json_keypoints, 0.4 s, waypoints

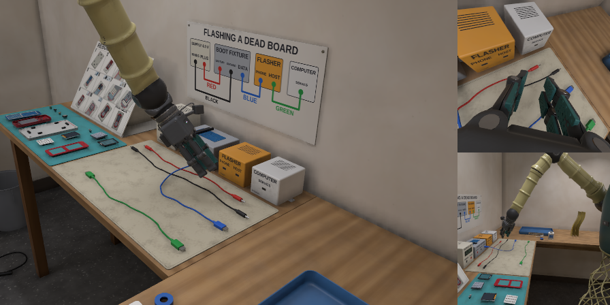R 821 -347 901, 28 -56 -78, -84 -54 8, 34. Camera 74 -952 1371, 74 53 -41, 59 -80 4
{"arm": {"points": [787.4, -280.0, 993.9, 843.9, -332.7, 898.2, 798.5, -361.9, 902.8]}}

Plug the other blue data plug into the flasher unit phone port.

{"arm": {"points": [755.5, -365.0, 1010.5, 798.5, -403.2, 901.7, 745.4, -412.5, 897.5]}}
